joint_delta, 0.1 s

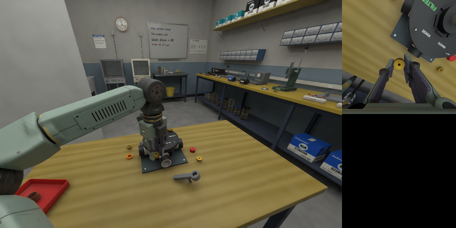R joints -41 115 65 111 56 101 -100, 580 -154 134, -1 0 -100, 36 -93 0, 24. Torso joints 565. Base. Camera 237 -43 468, 80 -42 -43, -46 -89 0

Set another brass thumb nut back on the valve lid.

R525516525428511514276495 B500500500
